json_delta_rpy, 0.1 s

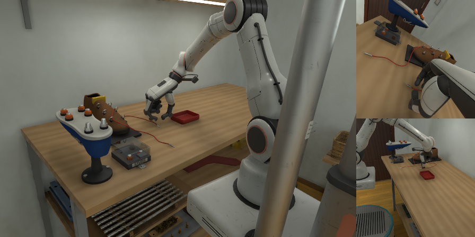R 617 14 23, 1 0 -100, 20 98 0, 5, tips 24 48 154, 25 86 157, 9 62 105, -14 57 94, -30 56 84. Base. Camera -251 546 445, 75 -55 -37, -58 -82 4

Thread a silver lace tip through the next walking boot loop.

{}
